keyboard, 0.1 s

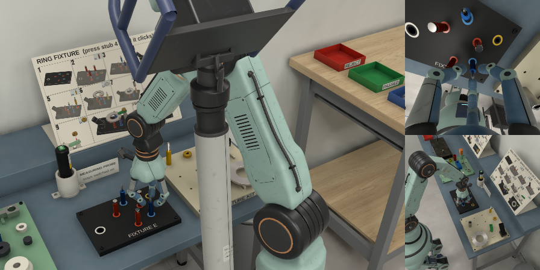R -126 924 1028, 1 100 0, 90 -1 44, 26, tips 0 -21 147, 18 10 146, -18 10 146. Base. Camera 978, 1 57 82, 100 -2 0

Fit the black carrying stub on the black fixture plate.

-
